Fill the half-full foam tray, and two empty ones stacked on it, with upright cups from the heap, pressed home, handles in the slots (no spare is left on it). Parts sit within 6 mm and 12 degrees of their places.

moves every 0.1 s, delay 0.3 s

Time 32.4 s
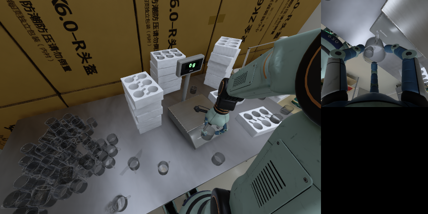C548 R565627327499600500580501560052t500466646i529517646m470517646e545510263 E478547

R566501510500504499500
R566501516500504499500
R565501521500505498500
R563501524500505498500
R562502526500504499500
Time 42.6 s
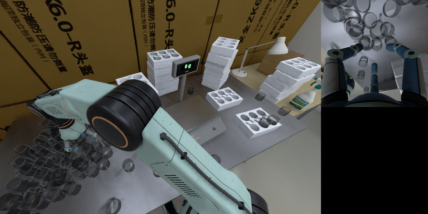C548 R408632314501600500541500591062t500461646i534519646m466520646e485543282 E478547

hold
hold
hold
R500510501
R501520501
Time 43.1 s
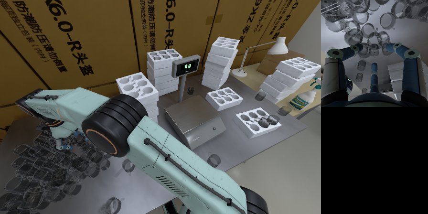C548 R400632316500600500539500592062t500461646i534519646m466520646e478553283 E478547

R501526501
R501529500
R501527500
R501523500
R500516500
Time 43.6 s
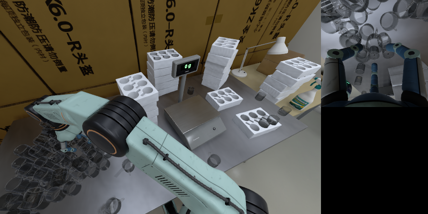C548 R400641316500600500539500592062t500461646i534519646m466520646e477555284 E478547

R500512500
R500506500
hold
hold
Rt500504500i496498500m504498500
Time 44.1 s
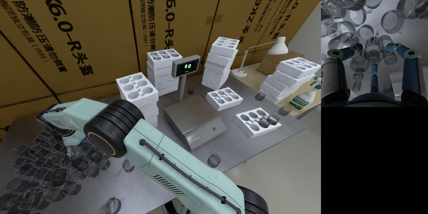C548 R400651316500600500539500592062t500461646i534519646m466520646e475559285 E478547

hold
Rt500504500
Rt500504500i497498500m504498500
Rt500501500i499499500m502499500
Rt500504499i494497499m506496499
Rt500508498i489494497m511493497
Rt500510497i487493496m513492496
R500498500m512493496
R500488500i489494496
R500476500
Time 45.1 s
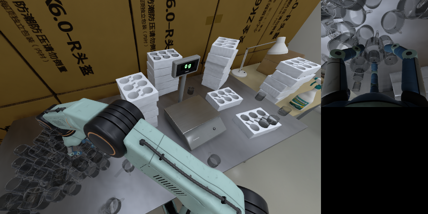C548 R400651316500600500539500592053t500465646i530517646m470517647e475559285 E478547

R501465499
R504459499
R518459496500502500500
R536466492500504500500
R552478489500505500500
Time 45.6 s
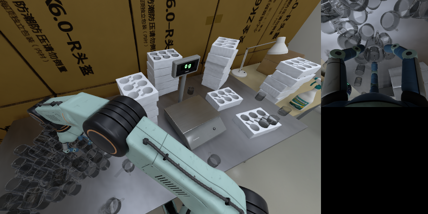C548 R401639316500600500539500592052t500466646i529517646m470517646e477555284 E478547

R561490487500505499500
R563498488500506499500
R563499489499506499500
R565499491499506499500
R566499492500506499500
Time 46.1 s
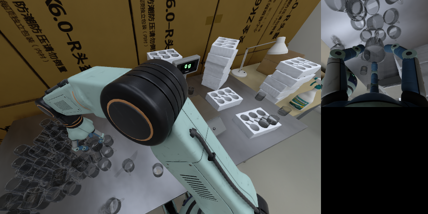C548 R425627311499600501546500589052t500466646i529517646m470517646e495532279 E478547

R564500494500507499500
R564500497499507499500
R564500501499506499500
R565500505500506499500
R564501510500507499500
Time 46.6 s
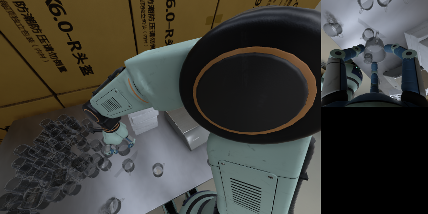C548 R460627307499600500557500582052t500466646i529517646m470517646e521516272 E478547

R563501515500507499500
R561500521500507499500
R561500525500507499500
R560501526500506498500
R559501526500506498500
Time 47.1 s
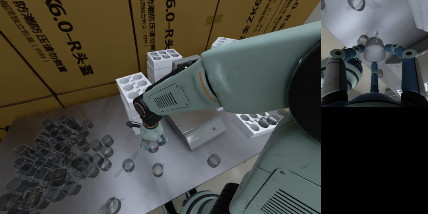C548 R495627312499600500566501575052t500466646i529517646m470517646e540510263 E478547

R560500523500506499500
R562500519500505499500
R564500515501505498500
R565501511501506498500
R566501506500506498500
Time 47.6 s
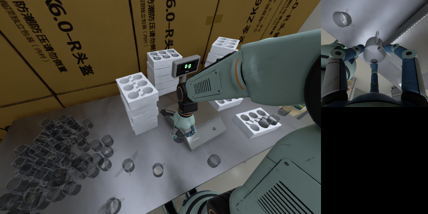C548 R528627324498600499575502567052t500466646i529517646m470517646e544509260 E478547

R565501502500506499500
R566500500500506499500
R567500500500506498500
R564501503500506498500
R563501508500507499500
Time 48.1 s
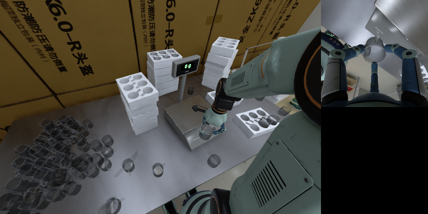C548 R563628327498600500582501558052t500466646i529517646m470517646e545510263 E478547

R558501515500506499500
R552501519500505498500
R544501520500504498500
R537501518500504499500
R529501515500503499500
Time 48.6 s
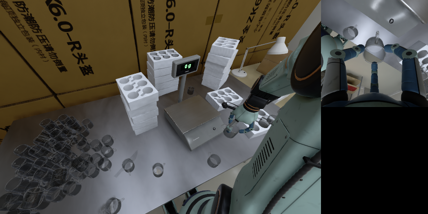C548 R595628331498600500588501548052t500466646i529517646m470517646e554513275 E478547

R522501511500502499500
R512500507
hold
R500500500
hold
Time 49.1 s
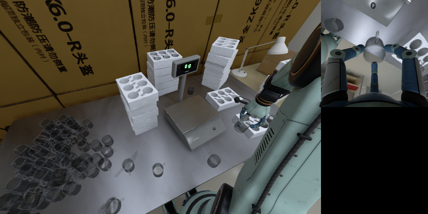C548 R612628339499600500590501543052t500466646i529517646m470517646e564518285 E478547

hold
B500497500
B500492500
B500486500
B500480500
B499475500
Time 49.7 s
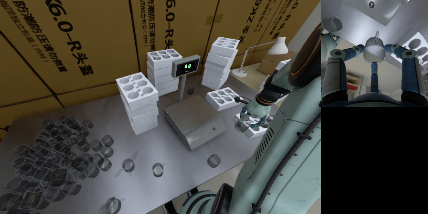C548 R612628339500600500590500543052t500466646i529517646m470517646e565518285 E478547

B499471500
Ri490493497m513494496 B500468501
B500466501
B499465500
B499465500
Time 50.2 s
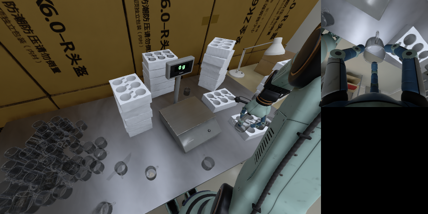C548 R612628339500600500590500543052t500466646i529517646m470517646e565518285 E478547

B500466500
Rt500508498i488494497m511492496 B500467500
B500470500
B499473500
B499478500
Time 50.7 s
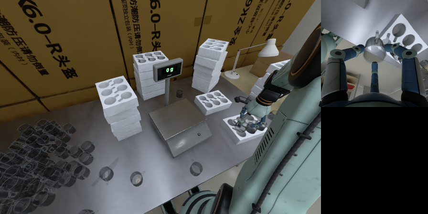C548 R612628340500600500590500543052t500466646i530516646m471518646e565518286 E478547

B500483500
B500488501
B500494501
hold
hold
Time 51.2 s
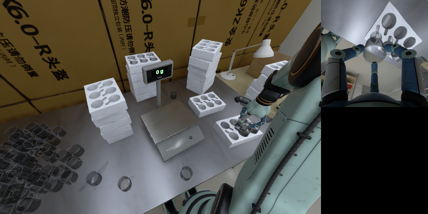C548 R612628339500600500590500543052t500466646i530517646m470517646e564518285 E478547

hold
hold
R501502500
R501509500
R501518500500501500500
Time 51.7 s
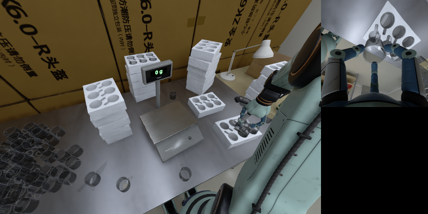C548 R612628339500600500590500543052t500465646i530517646m470517646e565518285 E478547

R502526501500502500500
R501531500500502500500
R500532500500502500500
R500529500
R500525500
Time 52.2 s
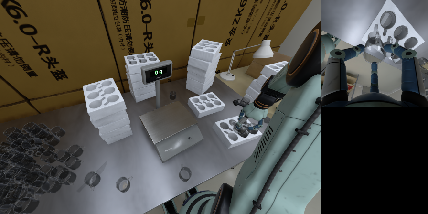C548 R613636340500600500591500542052t500465646i530517646m470517646e567520289 E478547

R500519500
R500514500501500499500
R500510499
R500505500
hold
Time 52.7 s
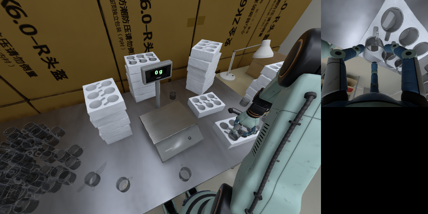C548 R613650340500600499592501540052t500465646i530517646m470517646e572526296 E478547

hold
R500500500
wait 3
R500500500
hold
hold
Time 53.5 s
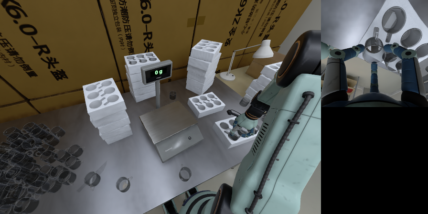C548 R613653339500600500592500540052t500465646i530516646m470517646e573526297 E478547

hold
Ri490495497m511495497
Rt500504499i495497499m505498499
R500502500t500499500i501500500m499500500
Rt500497500i502501500m498501500
Rt500496500i503502500m497502500
hold
Rt500499500
Rm499500500
R500499500
hold
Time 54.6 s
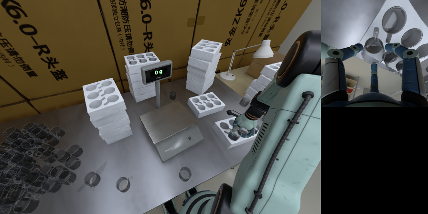C548 R613653339500600500592500540060t500460646i533518647m467518646e573526297 E478547

R500498500
R500492500
R500483501
R497478508504500502500
R491478520509500505500i501501500m500501500
R485481533515500508500
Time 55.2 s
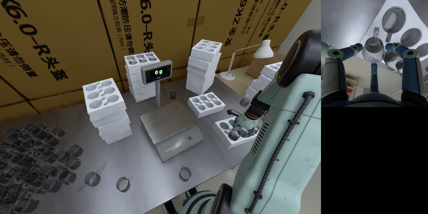C548 R612651339500600500592500540061t500460646i533518647m466518646e572526296 E478547

R480485543521500510500
R477486550525500512500i501501500
R475487554528500513500m499501500
R475487555532500515500
R476487554534501516500
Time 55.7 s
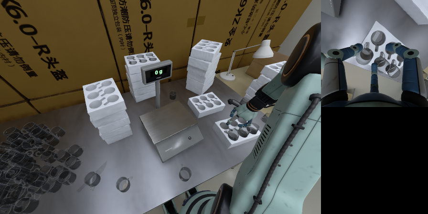C548 R606641353490597521592501540062t500461646i534519647m466519646e569522292 E478547

R479487549535501516500
R481486546537500517500
R486486537538501517500
R490487527539501517500
R494487515539501517500
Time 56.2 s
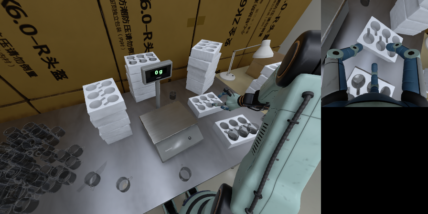C548 R592632384467565569591503541063t500461646i534520647m466520646e573527298 E478547

R499487505539501518500
R503489496534501516500
R505492490528500513500
R504503490519500508500
R502518495509500504500
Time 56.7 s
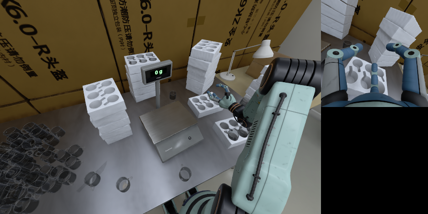C548 R587622397458494591591502542063t500461646i534520647m466520646e585548314 E478547

R500524499
R499524499
R500520500
R500517500
R500514500
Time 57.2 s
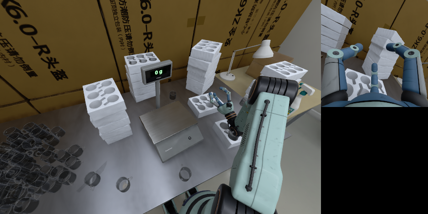C548 R588625393461465585590502543063t500461646i534520647m466520646e591566322 E478547

R499512500
R499509500
R500506501
R500503501
R500503501
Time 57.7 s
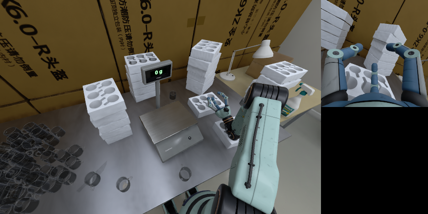C548 R588633393461464585590502543063t500461646i534520647m466520646e592574325 E478547

hold
hold
R500488501
R501473501
R507464502
R515465504
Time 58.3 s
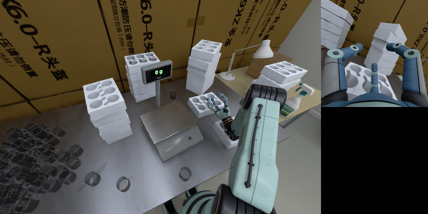C548 R589634394461464585590502543063t500461646i534520647m466520646e593575325 E478547

R528476509
R537489513
R533501511
R523509507
R511515503
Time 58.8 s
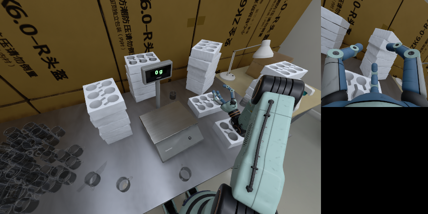C548 R595619396461464585590502543063t500461646i534520647m466520646e593563320 E478547

R503518501
R500519500
R500519500
R500519499
R500516500
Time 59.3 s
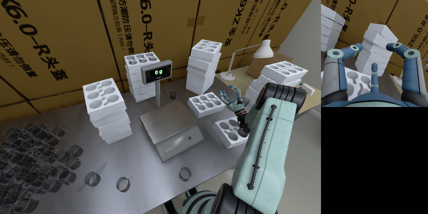C548 R606624399460464585590502543063t500461646i534520647m466520646e599571319 E478547

R500515500
R502515501
R503511501
R501507500
hold
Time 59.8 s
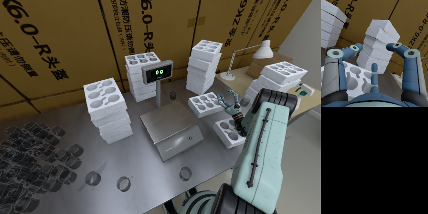C547 R606632399460464584590501543063t500461646i534520647m466520646e601578322 E478547

hold
R501504501
hold
R501501501
R501489501
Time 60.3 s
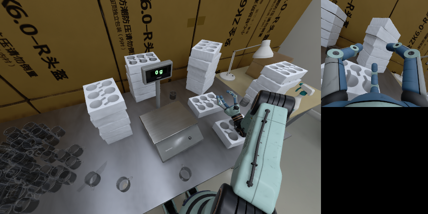C548 R606634399461464585590501543063t500461646i534520647m466520646e601580322 E478547

R501474501
R506464502
R514466504
R528476509
R538489512
R534501510
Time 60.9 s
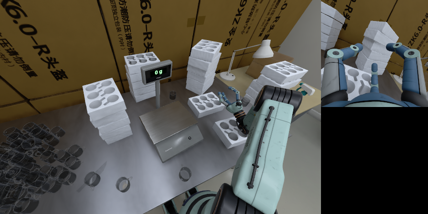C548 R607625399461464585590502543063t500461646i534520647m466520646e599572319 E478547

R524508507
R512514504
R503518501
R500520500
R500520500
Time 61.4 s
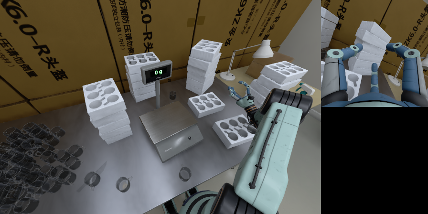C548 R622620404460464584590502543063t500461646i534520647m466520646e605575316 E478547

R500518500
R500516500
R499514500
R500511500
R500509500
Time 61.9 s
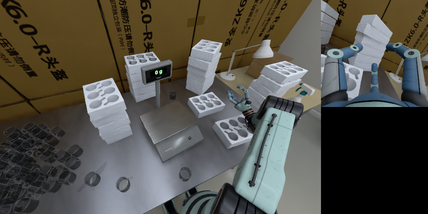C548 R623629405461464585590502543063t500461646i534520647m466520646e607584318 E478547

R500507501
R500504501
hold
hold
R494498507497501496500t500505500i496498500m504498500
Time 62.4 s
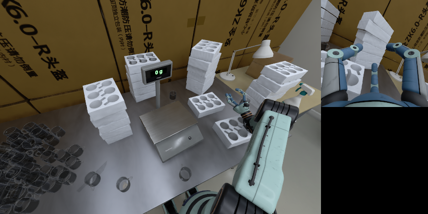C548 R623634405461464585590502543063t500461646i534520647m466520646e608588318 E478547

R487495514494503489500
R478494523490503480500i496498500
R471499528485503473500t500503500i496498500m504498500
R468503528482501467500t500503499i496498499m504498499
R467506525481499464500t500501500i498499500m502499500
